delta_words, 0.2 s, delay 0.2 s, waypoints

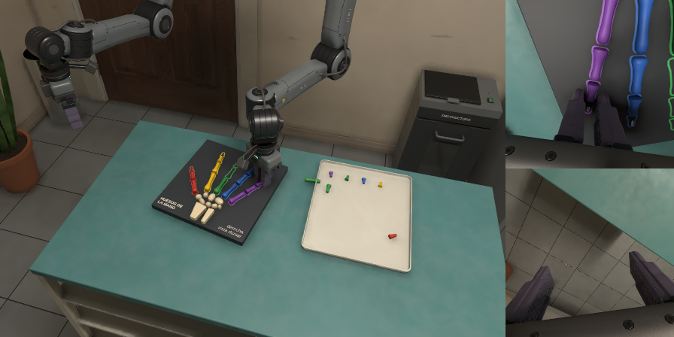R -494 705 897, 0 100 0, 46 0 -89, 94. L 31 858 793, 0 100 0, -63 0 77, 17. Base. Camera 892, 0 72 70, 100 0 0

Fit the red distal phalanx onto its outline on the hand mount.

R right 1 ccw 1 L right 1 up 15 ccw 1 B500500500
